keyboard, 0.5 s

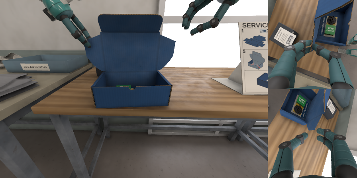R 193 -39 401, -59 76 26, -36 -54 76, 24, tips 0 -21 146, 12 20 147, -12 20 147. L -170 13 409, 48 85 22, 21 14 -97, 0, tips 0 7 143, 12 -7 145, -12 -8 145. Base. Head -1 26. Camera 198, 0 44 90, 100 0 0

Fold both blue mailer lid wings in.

R> a7 f4 w7 i29 q45 l15 z4 thumb 0 -2 0 index 0 2 0 middle 0 1 0
